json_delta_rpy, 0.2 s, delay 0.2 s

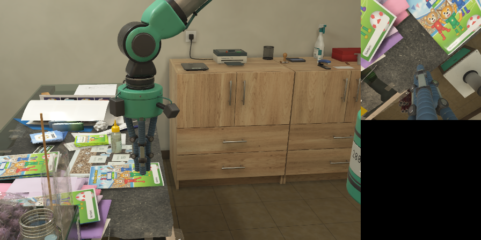R 833 170 95, 0 0 -100, 0 -100 0, 9. Camera 845 1032 508, -11 -94 -32, -99 12 1

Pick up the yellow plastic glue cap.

{"arm": {"position": {"x": 0.9, "y": -5.1, "z": 5.9}, "grip": 0.00}}
